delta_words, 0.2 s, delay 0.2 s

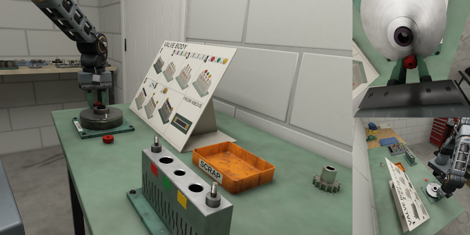R -257 233 799, 1 100 0, -86 1 -51, 28. Camera 297, 1 33 95, 100 -4 0

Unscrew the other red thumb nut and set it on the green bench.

R left 4 up 1 near 6 ccw 56 close 6
